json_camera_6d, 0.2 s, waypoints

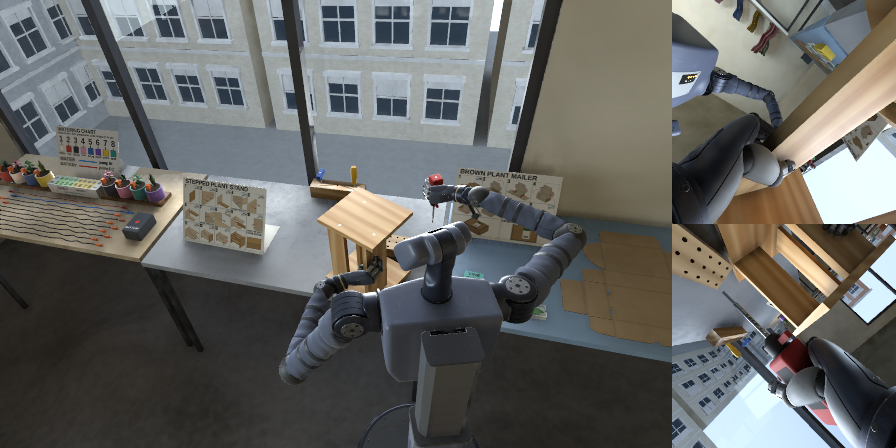R 357 -146 1699, -24 -56 79, -90 44 5, 0, tips 24 34 125, 21 48 113, 5 33 94, -8 31 94, -26 43 104. L 147 137 1649, 53 -74 40, -81 -32 49, 11, tips 15 -32 124, 21 -58 125, 3 -59 125, -13 -58 121, -27 -56 109. Base. Camera 2225, -8 -74 -67
{"right": {"position": [0.357, -0.146, 1.699], "rotation": [0.376, 0.700, 0.607, -0.896, 0.441, 0.046], "gripper": 0.000, "thumb": [0.024, 0.034, 0.125], "index": [0.021, 0.048, 0.113], "middle": [0.005, 0.033, 0.094], "ring": [-0.008, 0.031, 0.094], "little": [-0.026, 0.043, 0.104]}, "left": {"position": [0.147, 0.137, 1.649], "rotation": [0.236, 0.586, 0.775, -0.812, -0.320, 0.489], "gripper": 0.011, "thumb": [0.015, -0.032, 0.124], "index": [0.021, -0.058, 0.125], "middle": [0.003, -0.059, 0.125], "ring": [-0.013, -0.058, 0.121], "little": [-0.027, -0.056, 0.109]}, "base": [0.000, 0.000, 0.000]}

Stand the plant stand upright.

{"right": {"position": [0.357, -0.145, 1.696], "rotation": [0.377, 0.701, 0.605, -0.896, 0.441, 0.046], "gripper": 0.000, "thumb": [0.020, 0.054, 0.119], "index": [0.019, 0.033, 0.104], "middle": [0.006, 0.026, 0.078], "ring": [-0.006, 0.025, 0.085], "little": [-0.017, 0.036, 0.098]}, "left": {"position": [0.146, 0.127, 1.638], "rotation": [0.278, 0.592, 0.757, -0.810, -0.279, 0.515], "gripper": 0.000, "thumb": [0.021, -0.084, 0.087], "index": [0.019, -0.031, 0.112], "middle": [0.005, -0.048, 0.121], "ring": [-0.012, -0.053, 0.119], "little": [-0.027, -0.053, 0.108]}, "base": [0.000, 0.000, 0.000]}
